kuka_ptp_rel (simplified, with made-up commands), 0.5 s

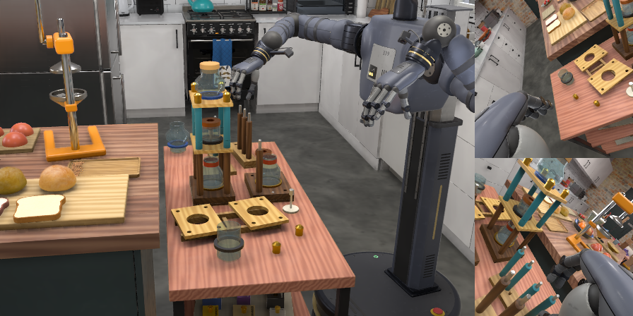R joints 97 75 -100 131 -126 45 -134, 497 -221 226, 24 10 -97, 88 41 26, 40, tips 15 20 124, 24 74 125, 7 74 125, -10 41 66, -21 40 60. L joints -5 70 47 131 81 -102 26, 367 409 321, 0 0 -100, -100 0 0, 96, tips 15 12 123, 21 -106 124, 4 -106 125, -13 -107 122, -28 -104 102. Torso joints 654. Base. Camera 1113 1462 699, -31 -88 -36, -94 33 0

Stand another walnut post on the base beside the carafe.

R: PTP_REL {A1 -1.26, A2 4.71, A3 -1.85, A4 -3.41, A5 10.33, A6 -8.01, A7 -17.73}
R: GRIP(39.4)
L: PTP_REL {A1 0.04, A2 -0.01, A3 0.12, A4 0.15, A5 0.08, A6 -0.12, A7 0.11}
